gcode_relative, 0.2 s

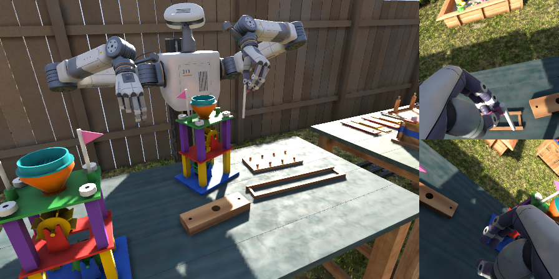R 480 -318 302, 0 0 -100, 100 0 0, 21, tips 15 29 124, 24 64 126, 6 65 125, -10 40 66, -21 39 59. L 541 46 368, 9 -32 -94, -96 -28 0, 0, tips 15 -40 124, 24 -53 125, 6 -53 125, -10 -42 56, -22 -42 51. Base. Camera 1243 -389 529, -85 34 -40, 39 92 -4

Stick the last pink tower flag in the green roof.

T1 G91 G1 X0.0 Y0.0 Z0.0 A0.0 B0.0 C0.0 S20.7
T2 G91 G1 X-45.0 Y-9.5 Z22.6 A0.8 B0.2 C2.2 S0.0
